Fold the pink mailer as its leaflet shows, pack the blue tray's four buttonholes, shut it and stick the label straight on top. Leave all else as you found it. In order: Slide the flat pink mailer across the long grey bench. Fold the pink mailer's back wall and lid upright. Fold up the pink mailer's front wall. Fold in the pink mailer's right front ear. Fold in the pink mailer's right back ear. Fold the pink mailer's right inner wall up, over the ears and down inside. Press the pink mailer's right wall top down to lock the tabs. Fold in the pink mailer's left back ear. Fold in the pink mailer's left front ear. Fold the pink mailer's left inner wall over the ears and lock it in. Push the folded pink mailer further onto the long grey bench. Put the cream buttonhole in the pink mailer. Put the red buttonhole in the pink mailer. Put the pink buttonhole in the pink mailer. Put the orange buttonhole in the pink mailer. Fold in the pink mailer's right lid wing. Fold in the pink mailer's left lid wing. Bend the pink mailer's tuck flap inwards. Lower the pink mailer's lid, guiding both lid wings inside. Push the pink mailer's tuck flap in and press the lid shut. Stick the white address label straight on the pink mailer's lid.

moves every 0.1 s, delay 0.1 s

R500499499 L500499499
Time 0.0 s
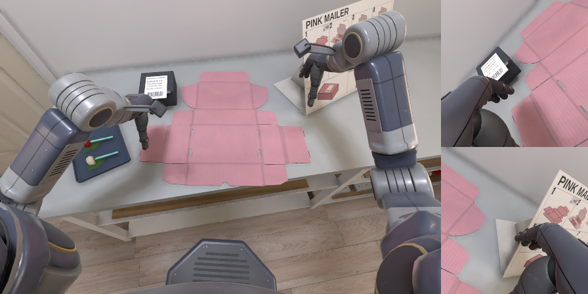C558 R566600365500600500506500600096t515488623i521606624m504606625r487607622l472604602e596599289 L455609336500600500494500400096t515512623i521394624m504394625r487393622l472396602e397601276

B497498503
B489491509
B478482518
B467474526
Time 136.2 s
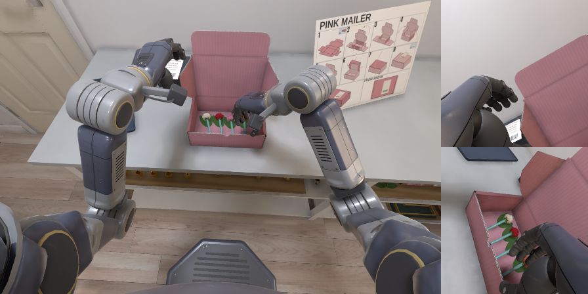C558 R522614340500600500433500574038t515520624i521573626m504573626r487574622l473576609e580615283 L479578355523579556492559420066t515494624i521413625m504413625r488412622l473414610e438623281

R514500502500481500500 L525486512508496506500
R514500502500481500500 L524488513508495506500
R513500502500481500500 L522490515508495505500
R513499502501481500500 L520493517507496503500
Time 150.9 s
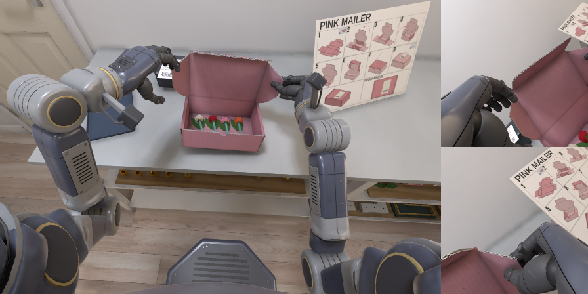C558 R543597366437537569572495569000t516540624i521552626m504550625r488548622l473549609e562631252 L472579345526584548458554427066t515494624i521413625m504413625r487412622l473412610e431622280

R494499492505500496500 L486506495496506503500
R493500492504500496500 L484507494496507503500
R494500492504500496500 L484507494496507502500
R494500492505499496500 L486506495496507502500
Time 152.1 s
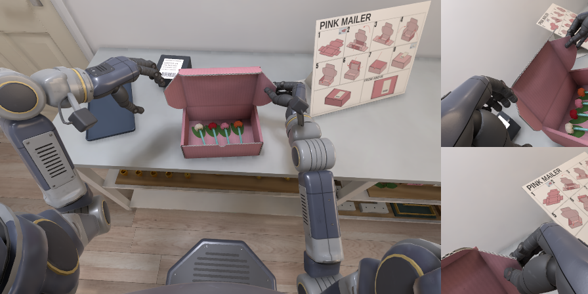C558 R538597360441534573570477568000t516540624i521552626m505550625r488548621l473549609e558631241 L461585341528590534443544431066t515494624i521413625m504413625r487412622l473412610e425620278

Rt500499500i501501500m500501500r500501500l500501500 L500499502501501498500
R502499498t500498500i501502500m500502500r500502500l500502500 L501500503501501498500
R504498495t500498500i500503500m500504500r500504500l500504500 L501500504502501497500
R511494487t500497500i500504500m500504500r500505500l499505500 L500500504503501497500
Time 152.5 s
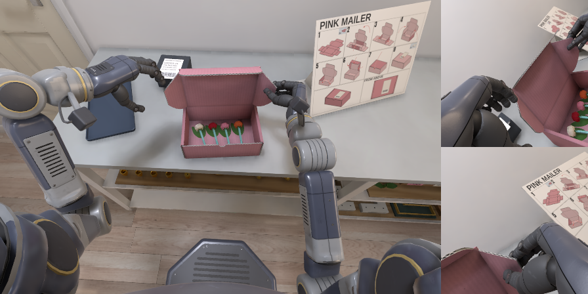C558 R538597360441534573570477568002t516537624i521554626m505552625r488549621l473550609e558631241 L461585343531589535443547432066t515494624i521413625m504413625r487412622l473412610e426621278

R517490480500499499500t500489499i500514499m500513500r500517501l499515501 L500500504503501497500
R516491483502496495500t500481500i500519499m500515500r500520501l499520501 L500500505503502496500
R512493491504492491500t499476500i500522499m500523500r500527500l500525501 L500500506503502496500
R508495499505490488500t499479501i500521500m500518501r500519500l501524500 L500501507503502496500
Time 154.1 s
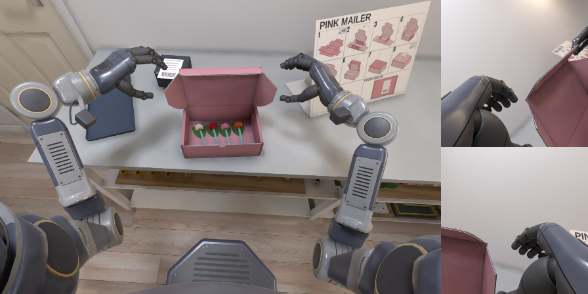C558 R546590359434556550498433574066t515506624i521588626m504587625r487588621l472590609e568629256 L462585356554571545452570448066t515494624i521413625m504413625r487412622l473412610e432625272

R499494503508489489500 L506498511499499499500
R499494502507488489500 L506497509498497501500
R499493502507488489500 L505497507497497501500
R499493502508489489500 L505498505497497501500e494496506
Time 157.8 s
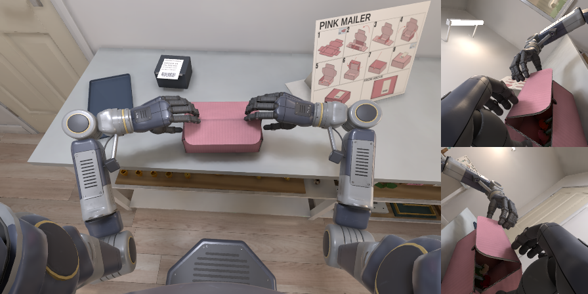C557 R530609340438571533423436493066t516507624i521587625m504587625r487588621l472590609e575626264 L479609338559571538423564501058t515489625i521416626m504417626r487420622l473419609e441630260

R505507494501500484500i499498500 L494507493499500517500i500496500
R504511493501500486500 L497511492500500514500l500497499
R502511494500500489500 L499511493500500510500i499500500
R500496501500500494500 L500496500500500505500i500501500
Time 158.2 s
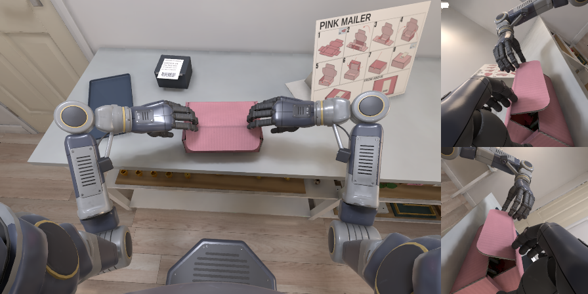C558 R533613337457584534410457492067t515506624i521589625m504587625r487588621l472590609e577625265 L476613335540584537410543500067t515493625i521411626m504412626r487413622l473412610e439629263

R500478509i500497500 L500478509500500502500
R500468517 L499467518
R499465521 L498465522e476481539
R499470521i500499501 L498470520
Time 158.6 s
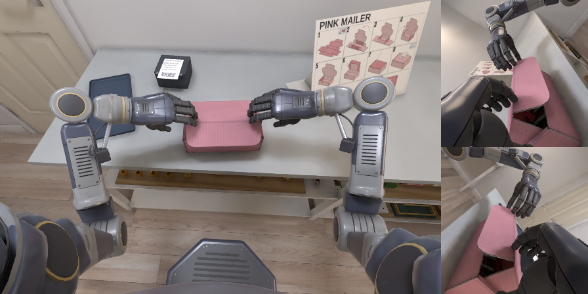C557 R534606341461586533408462492066t515506624i521586625m504587625r487588621l472590609e581620273 L475606339535586537408538500066t515494625i521412626m504412626r487413622l473414610e434626271

R500478518 L498477516500499499500
R500489517500499501500 L500483509498496498500
R498497518500498502500i500501500 L501486502496491496500
R497502523500497502500 L503486499495487495500
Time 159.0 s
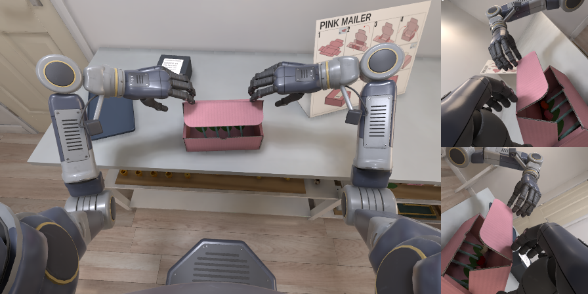C558 R533596350461586533408461492065t515506624i521586626m504587625r487588621l472590609e585612283 L475595346536586536408539497066t515494625i521412626m504412626r487413622l473414610e428619282

R496503527499496501500 L503484499494486494500
R494505529499497501500 L503483499494485493500
R492508529499498501500 L503483499494485493500
R489511527500498499500 L503483499494485494500
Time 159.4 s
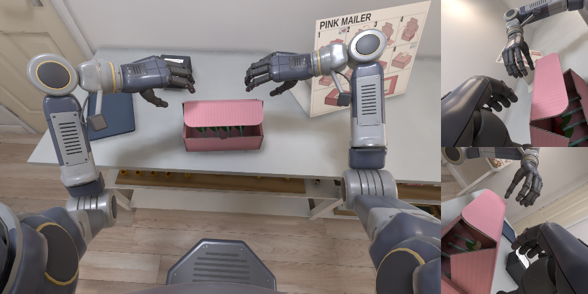C558 R531598361457586529410459488066t515506624i521587626m504587625r487588621l472590609e584607291 L476589346536586536415546475066t515494625i521412626m504412626r487413622l473414610e429619282

R486514524500499497500e494487515 L503482499493485494500
R483516521500501496500e493490512 L505483499493484494500
R482518519501502496500e490493510 L508484499494484494500
R481518518501502496500 L515488497495484495500
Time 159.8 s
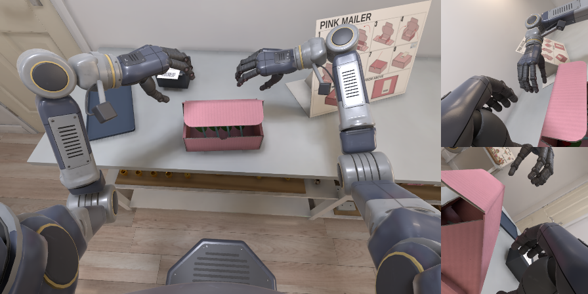C558 R526604372460587527409462487066t515506624i521587626m504587625r487588621l472590609e581601298 L478581346535587535428549451066t515494625i521412626m504412626r487413622l473414610e429618285

R481519517500502495500 L524493496496483497500
R482520514500502495500 L534498496498483499500
R483520511501502495500 L541502495499483500500
R484520504501502495500 L544503495499482500500
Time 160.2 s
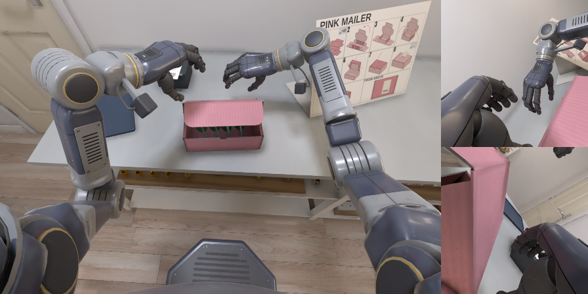C558 R518613380467590528406468489066t515506624i521587626m504587625r487588621l472590609e575598302 L487578345530587538445549432066t515494625i521412626m504412626r487413622l473414610e434617289

R487520499501501496500 L542503495500483500500
R489517497501501497500 L535503495500486500500
R492513497500501497500 L526502496500489501500
R495507497 L514500498
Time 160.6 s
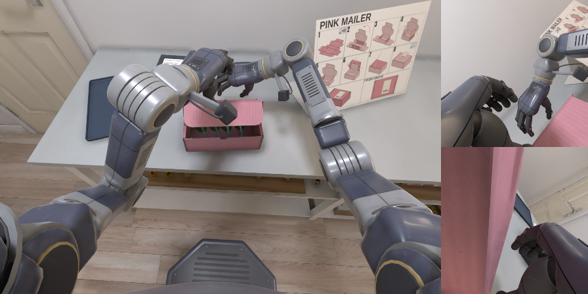C558 R512622382473592530404474491066t515506624i521587626m504587625r487588621l472590609e571600301 L505580343520588543463548420066t515494625i521412626m504412626r487413622l474414610e445614296

L504500499500498500500
hold
hold
hold
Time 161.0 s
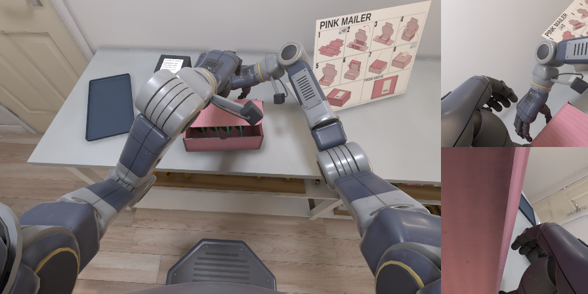C558 R511624381474592529403476491066t515506624i521587626m504587625r487588621l472590609e571601301 L508580343517588544468547418066t515494625i521412626m504413626r487413622l474414610e449613298

hold
R502502498 L501506501496500502500
R503504496 L502513502491500504500
R503503494 L503518504488500505500e502493507
R501501493 L503520505486500505500
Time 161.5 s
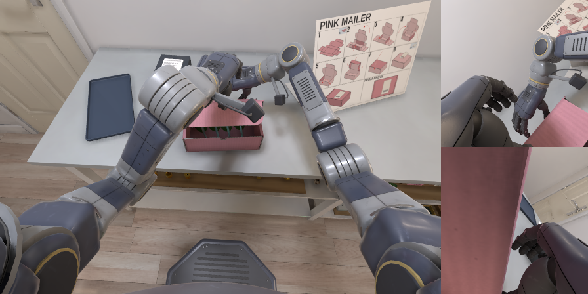C558 R512625381474592529403476492066t515506624i521587626m504587625r487588621l472590609e571601300 L509583343515591538466541415066t515494625i521412626m504413626r487413622l474414610e450612298

R500500494 L502520504486500505500
L502518502488500505500
L502516500493500503500
Ri500501499 L501515499497500501500
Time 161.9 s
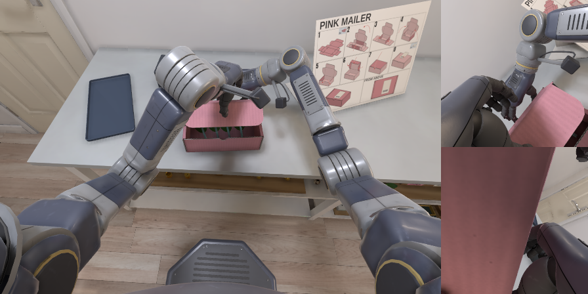C558 R512625379474592529403476492066t515506624i521587626m504587625r487588621l472590609e572603299 L510592345507598519464520409066t515494625i521412626m504413626r487413622l474414610e451610301

L499516499
L499516501
Ri501500500 L499515503
L500515505
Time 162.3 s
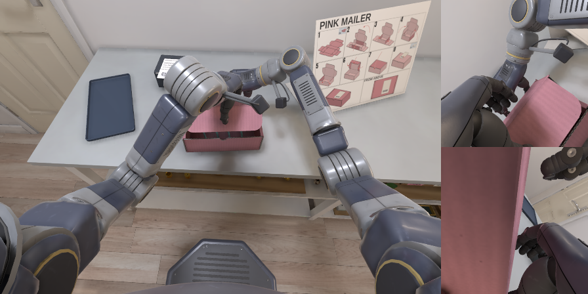C558 R512625379474592529403476492066t515506624i521588625m504587625r487588621l472590609e572603299 L510599345506598516464517408067t516494625i521412626m504413626r487413622l474414610e450614297

L499514508t499499499
L499512510t499498499
L499507507t498496500
Lt498495500
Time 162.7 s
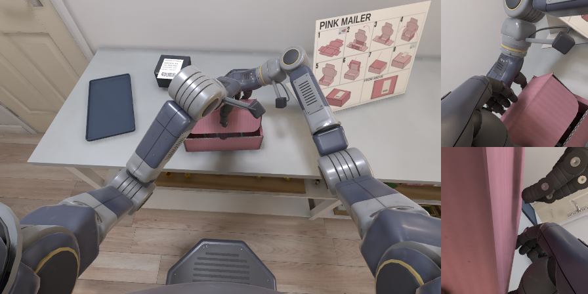C558 R512625379474592529403476492066t515506624i521587625m504587625r487588621l472590609e572603299 L510605348506599516464517408070t516497624i521412626m504413626r487413622l474414610e449616294

Lt497495500
Lt497494500
hold
Ri501500501
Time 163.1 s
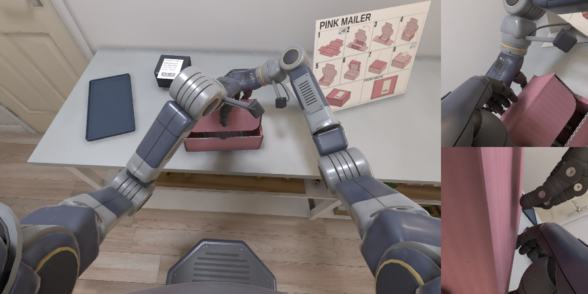C558 R512625379474592529403476492066t515506624i521587625m504587625r487588621l472590609e572603299 L510606349506599516464517408068t516496624i521412626m504413626r487413622l474414610e448617293

Lt497494501
L500501499
L500506498t497493501
L500513496t498494500
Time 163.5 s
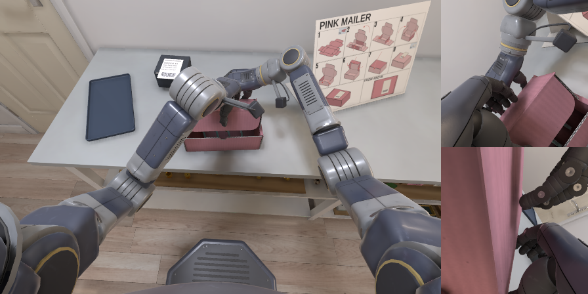C558 R512625379474592529403476492066t515506624i521588626m504587625r487588621l472590609e572603299 L510606349506598516464517408067t515495624i521412626m504413626r487413622l474414610e448617293

Ri501499500 L499517493503500499500
L499517490504500499500
Ri501498499 L500515487501500500500
L501515487495500502500
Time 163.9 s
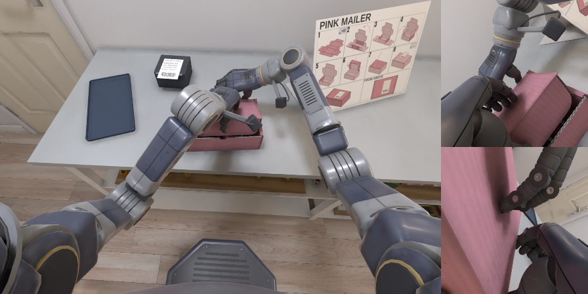C558 R512625379474592529403476492066t515506624i521588626m504587625r487588621l472590609e572603299 L509612346507598519464520409067t515493625i521411625m504412626r487413622l473414610e447622285

L502512491489501504500i500504500
L502507495486501505500t499497500i500504500m500504500
L501505498487500505500t500499500i500504500m500505500
Ri499501501 L501504498489500504500t501501500i500502500m500506500
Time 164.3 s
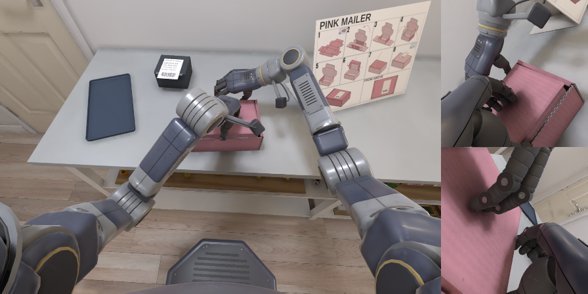C558 R512625379474592529403476492066t515506624i522586625m504587625r487588621l472590609e572603299 L510617343503600507464507407064t513490625i521412625m504409625r487413622l473414610e448621287

L500502498t501503500i500499500
Lt501504500
Lt501503500
hold
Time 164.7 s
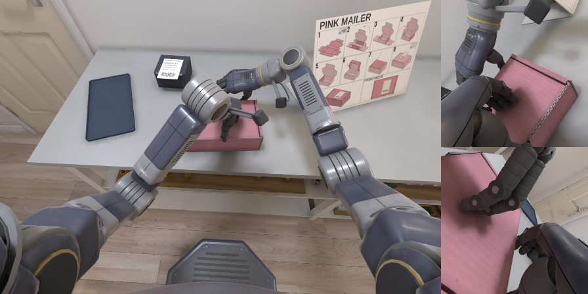C558 R512625379474592529403476491066t515506624i521587626m504587625r487588621l472590609e572603299 L510618342499600498464497407064t514492625i521413625m504413625r487413622l473413610e450618291

R500496500t500505500i500497499m500495500r500494500l500495500 L500499498t501496500i500505500m500507500r500505500l499501499e497499502
R501482502500501500500t500512500i500490499m500488500r500487500l500488500 L499491495504501498500m500505500l499501499e496500500
R504469501499502498500t500512500i500489500m500488500r500488500l500489500 L497482493509501497500t500496500i500505500m500505500r500505500l499500499
R511468489494503494500t500511500i500488500m500488500r500488500l500489500 L491478497513500496500t499500500i500501500m500501500r500503500l499499498
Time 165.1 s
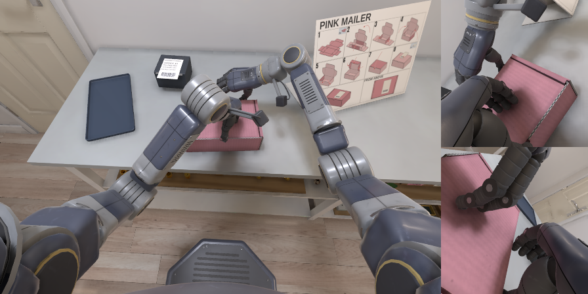C558 R512622379474592529403476492056t515511624i521583625m504582625r487582621l472583609e572602300 L510616341500600500463500407058t515491625i521417625m504418625r487416622l473417611e449618291

R518474478490504490500t500508500i500494500m500495500r500495500l500495500 L483480505515498495500t500493500i500504500m500502500l499500498
R522479473488504488500t500502500i500495500m500495500r500496500l500496500e516487504 L473489517514497495500t500497500i500502500m500501500l499497498
R521483473488504488500t500503500i500496500l500498500 L466496528512496497500t500494500i500504500m500502500l499500499
R517487478489503490500i500498500m500499500 L463500532511495497500t500501500i500499500m501500500
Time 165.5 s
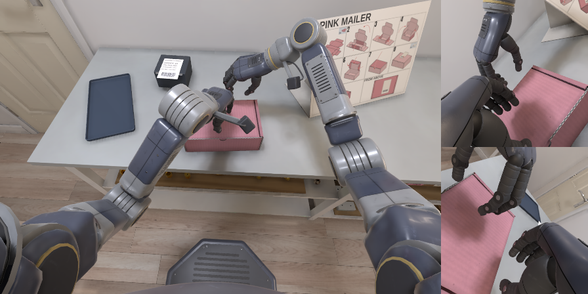C558 R520610372488598519401488500034t515522624i521572625m504571625r487572621l472574609e577596302 L503609345507598520466521408051t515486625i521420625m504420625r488419622l473417609e445622285

R512491484492502493500t501511498i500495499m500497499 L463501532511494497500i500499500m500499500
R507495491496501496500t500503499i500498500m500499500 L463500531511494497500m500499500
Rt500498500i500501500m501500500 L463500531511495498500
Ri500502501m500501501 L463500531512495498500
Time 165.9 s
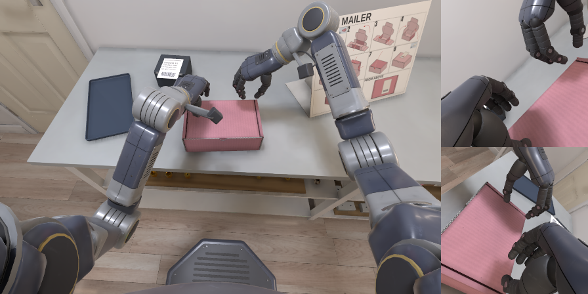C558 R526606364499600508400499504024t516529623i521567625m504568625r487570621l472572609e581593303 L487609360508593536474537411051t515486625i521420625m504420625r488419622l472417609e440625276

L464500531512494497500
L464501531511494497500
L464501531511495497500
L464500530511495497500e493499497
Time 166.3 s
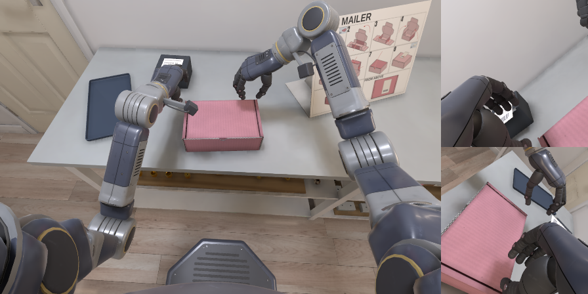C558 R526606364500600507400499504030t515524624i521569626m504569626r487570621l472572609e580593303 L471609375508585552483552416052t515487625i521420625m504420625r488419622l472417609e439627270

L467500528511495498500e492498500
L473500523509495498500
R500500498 L481500516506497498500
L490499508504498499500
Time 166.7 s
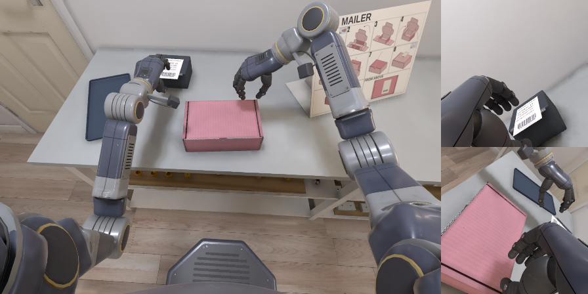C558 R526607364500600507400499504030t515524624i521569626m504569626r487570621l472572609e581593303 L457609388507576564491564424052t515487625i521420625m504420625r488419622l472417609e436627270

hold
hold
R500499499
hold
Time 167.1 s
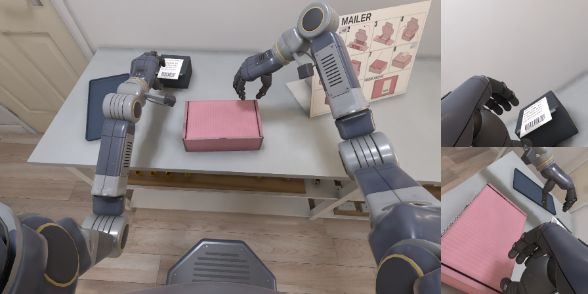C558 R526607364500600507400499504030t515524624i521569626m504569626r487570621l472572609e581593303 L454609390507574567493567426052t515487625i521420625m504420625r488419622l472417609e436626270

L500501500501500500500t500495500i500505500m500505500r500505500l500507500
L501508502505501500500
L501515504510501499500t500495500i500505500m500505500r500505500l500507500
L501519506514500498500t500495500i500505500m500505500r500505500l500506500
L501521508515500498500t500496500i500505500m500505500r500505500l500506500
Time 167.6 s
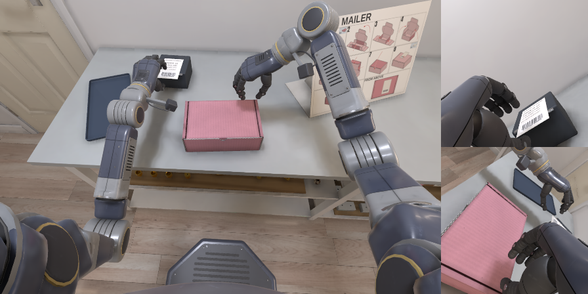C558 R526607364500600507400499504030t515524624i521569626m504569626r487570621l472572609e581593303 L455612392508569572493572432042t515482625i521425625m504425625r488424622l472425609e437628267

L501519512513500499500t500496500i500505500m500505500r500505500l500506500
L501513517511499499500t500495500i500505500m500505500r500505500l500506500
L503507520508500499500t500495500i500505500m500505500r500505500l500505500
L503503518504500500500t500495500i500505500m500505500r500505500l500505500
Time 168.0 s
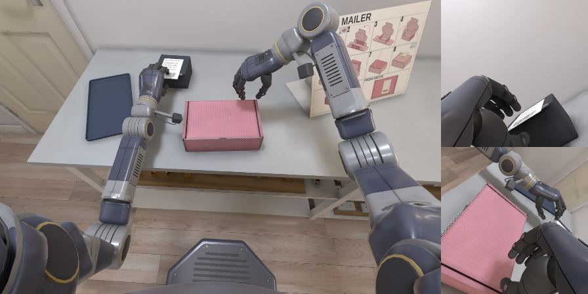C558 R526607364500600507400499504030t515524624i521569626m504569626r487570621l472572609e581593303 L455619398508553584495585447031t515477625i521431625m504431625r488430622l472432609e437628266

L501500510502500500500t500494500i500505500m500505500r500505500l500505500
Lt500494500i500505500m500505500r500506500l500505500
Lt500495500i500506500m500505500r500506500l500505500
Lt500494500i500506500m500505500r500506500l500505500
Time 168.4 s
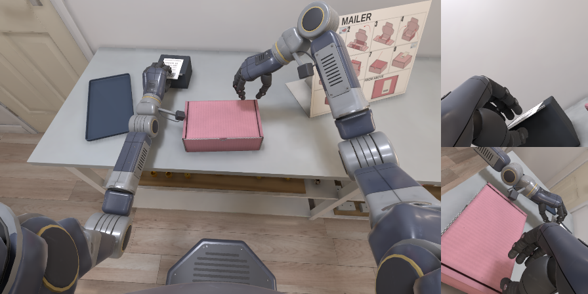C558 R526607364500600507400499504030t515524624i521569626m504569626r487570621l472572609e580593303 L456620403509550586495587450018t515470625i521438626m504437625r488437622l472439609e437627270

Lt500494500i500506500m500505500r500506500l500505500
Lt500494500i500506500m500505500r500506500l500505500
Lt500494500i500506500m500505500r500506500
Lt500494500m500505500
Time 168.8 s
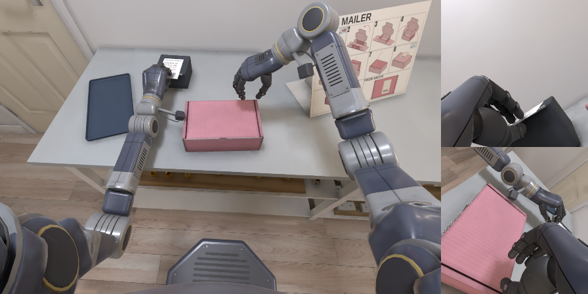C558 R526607364500600507400499504030t515524624i521569626m504569626r487570621l472572609e581593303 L456620403509550586495587450004t515463625i521445626m504444625r487445622l472445609e437627270

Lt500495498i500504498m500501499r500505500l500503500
Lt501489495i499507497m500502498
Lt501483492i499510495m500503497r501504498
L500498498t502483493m500504498r501505498
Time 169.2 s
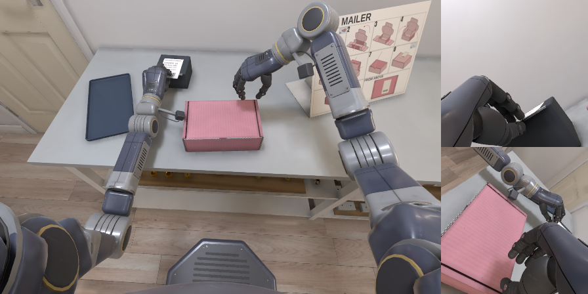C558 R526607364500600507400499504030t515524624i521569626m504569626r487570621l472572609e580593303 L456620403509550586495587451000t515461625i521447626m504446625r487449623l472449609e437627270

L500491496i499510496
L499481493499500500500r501505498
L499469488497500500500t501486495
L499462486494500500500i499510496
